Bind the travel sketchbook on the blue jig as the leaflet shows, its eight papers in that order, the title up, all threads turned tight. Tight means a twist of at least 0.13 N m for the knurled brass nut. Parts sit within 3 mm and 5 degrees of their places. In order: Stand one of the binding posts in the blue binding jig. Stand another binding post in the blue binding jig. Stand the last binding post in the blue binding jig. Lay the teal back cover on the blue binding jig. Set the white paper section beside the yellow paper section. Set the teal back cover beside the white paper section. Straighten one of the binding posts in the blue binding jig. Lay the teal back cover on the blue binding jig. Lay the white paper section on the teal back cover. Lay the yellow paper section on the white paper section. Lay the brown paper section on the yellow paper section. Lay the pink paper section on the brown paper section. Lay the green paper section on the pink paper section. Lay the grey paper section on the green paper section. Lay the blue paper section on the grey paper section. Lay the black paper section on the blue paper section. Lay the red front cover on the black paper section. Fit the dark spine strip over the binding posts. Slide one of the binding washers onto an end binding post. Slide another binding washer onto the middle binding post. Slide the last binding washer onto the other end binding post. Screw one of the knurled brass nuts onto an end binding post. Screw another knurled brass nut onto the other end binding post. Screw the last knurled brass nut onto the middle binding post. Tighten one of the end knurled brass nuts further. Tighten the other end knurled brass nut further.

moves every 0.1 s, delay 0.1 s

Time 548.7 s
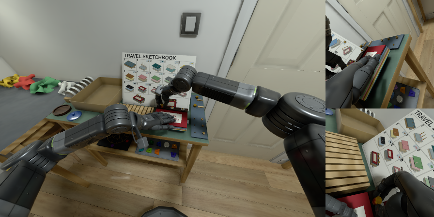C543 R500593355494600500441496581010t508535623i525559625m506561625r490542556l478542551e584549294 L495604318509599508423512438030t556396575i527357597m504347602r482355598l460377585e400585282 E504533

R501499500500483499500t501500500i499500500m500501500
R501499500501467500500t500497500i499503500m500504500
R501500500502456500500t500496500i499504500m500504500
R501500499502452501500i500503499 Lm499523518
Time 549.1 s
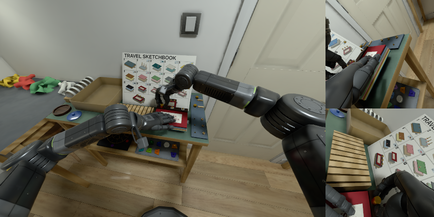C543 R501593355496600500427497568014t509533623i524562625m507562625r491542556l478542551e584551294 L495604318509599508423512438030t556396575i527357597m504346602r482355598l460377585e400585282 E504533

R500500499503452501500
R500499499502463501500t502499500i500500499r500499502l500499502
R500499499502481500500t504499501i500500501r499499506l500499503 Lm500523518
R500499499501494500500t505499501r499499505l501498506 Lm500522518
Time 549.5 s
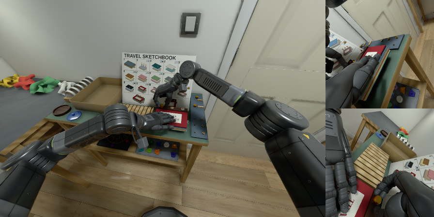C544 R501593355495600500402495517020t509530623i524565624m507565625r491542556l478542551e576557296 L495604318509599509423512438030t556396575i527357597m504347602r482355598l460377585e400585282 E504533

Rt504499501l500499504
Rr500500502l500500503 Lm500522519
Rt502504500i499496500m500496500r500500505l501499504
Rt501505500i499494500m500495500l501499503
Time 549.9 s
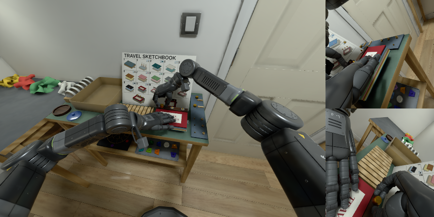C544 R500593355495600500401495511021t514529624i524565626m507565625r490541562l478540556e575557296 L495604318509599508422512438030t556396575i527357597m504347602r482355598l460377585e400585282 E504533

Rt501505500i500494500m500495500
Rt500504500i500498500m499500500
Rt501507498i499496498m499497498
Rt502517494i498491496m499491496r500500497l500500498
Rt503527488i497485494m499486494l501500497
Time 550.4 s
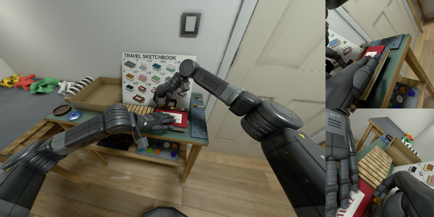C544 R500593355495600500401495511013t515533625i524561626m506562625r490540566l479539559e575557296 L495604318509599508423512438030t556396575i527357597m504347602r482355598l460377585e400585282 E504533

Rt504527488i498484494r500500497
R501499500500506500500r500500497l501501497
R501499500499522500500i497484494r500500497e518493496
R500499500498538500500t504526489l500500498 Lm501522519
